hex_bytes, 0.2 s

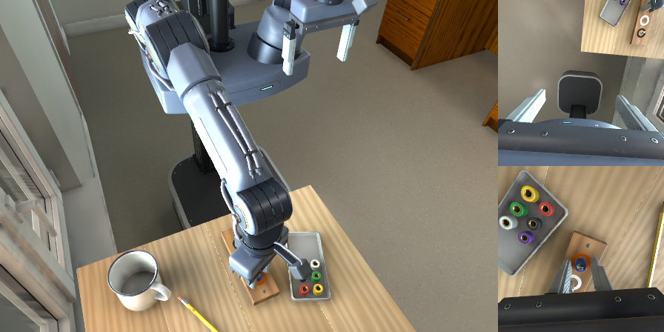R 27 670 324, 0 100 0, -64 0 -77, 30. L 134 384 621, 0 100 0, -91 0 -41, 110. Camera 701, 1 74 67, 100 -2 0

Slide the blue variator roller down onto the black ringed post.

800800800800800800FFF800800800800800800000
